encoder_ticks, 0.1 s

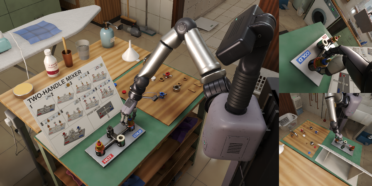R joints 147 42 -4 119 21 -15 -105, 428 -201 73, 1 0 -100, 60 80 0, 37, tips 13 14 105, 20 64 106, 5 64 106, -8 34 55. Torso joints 748. Base. Camera 302 625 1000, 7 -74 -67, -100 -9 -1
3721,2530,2004,3398,2284,1881,857,37,13,14,105,20,64,106,5,64,106,-8,34,55,748,0,0,2048

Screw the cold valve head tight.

3608,2472,2070,3217,2141,1536,683,35,13,18,105,20,61,106,5,61,106,-8,34,55,748,0,0,2048
